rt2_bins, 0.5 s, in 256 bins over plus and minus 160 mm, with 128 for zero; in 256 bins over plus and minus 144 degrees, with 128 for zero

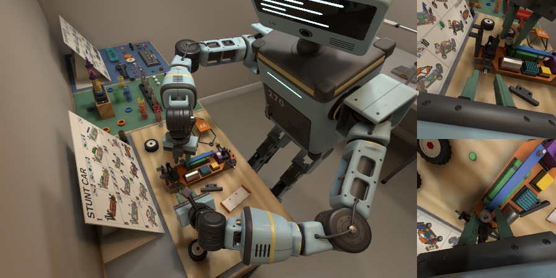R 542 -23 99, 0 0 -100, -77 63 0, 32. L 589 101 88, 0 -85 -53, -100 0 -1, 30. Base. Camera 709 437 742, -35 -59 -73, -88 47 4

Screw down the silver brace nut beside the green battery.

0 128 128 127 128 128 128 255 128 128 128 128 128 128 185 128 128 128
